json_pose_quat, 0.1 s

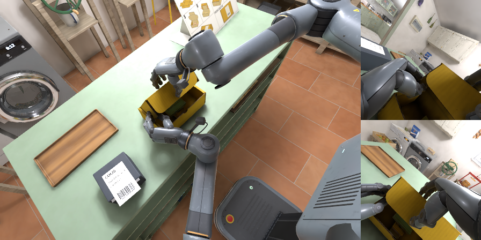R 614 15 167, 6 7 -100, 98 17 7, 62, tips 18 5 123, 27 83 124, 6 84 125, -16 82 121. L 607 105 112, 92 -36 -17, -38 -92 -12, 0, tips 19 -41 122, 24 -58 126, 6 -55 124, -13 -51 120. Base. Camera 289 252 646, 38 -31 -87, -74 -67 -8
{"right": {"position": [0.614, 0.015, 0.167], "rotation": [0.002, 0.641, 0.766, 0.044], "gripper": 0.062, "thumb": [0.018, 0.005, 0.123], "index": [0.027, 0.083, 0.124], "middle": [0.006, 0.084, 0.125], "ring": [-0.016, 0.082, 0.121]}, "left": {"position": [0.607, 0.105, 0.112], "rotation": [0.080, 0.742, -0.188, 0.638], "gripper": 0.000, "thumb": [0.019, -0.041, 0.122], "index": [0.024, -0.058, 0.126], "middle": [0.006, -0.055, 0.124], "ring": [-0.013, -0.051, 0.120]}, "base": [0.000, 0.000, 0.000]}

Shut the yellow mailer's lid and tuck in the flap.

{"right": {"position": [0.622, 0.013, 0.156], "rotation": [-0.020, 0.657, 0.754, -0.019], "gripper": 0.045, "thumb": [0.017, 0.012, 0.123], "index": [0.027, 0.081, 0.124], "middle": [0.006, 0.085, 0.125], "ring": [-0.015, 0.080, 0.121]}, "left": {"position": [0.609, 0.104, 0.102], "rotation": [0.083, 0.748, -0.194, 0.629], "thumb": [0.022, -0.058, 0.115], "index": [0.023, -0.042, 0.120], "middle": [0.006, -0.049, 0.121], "ring": [-0.013, -0.052, 0.120]}}
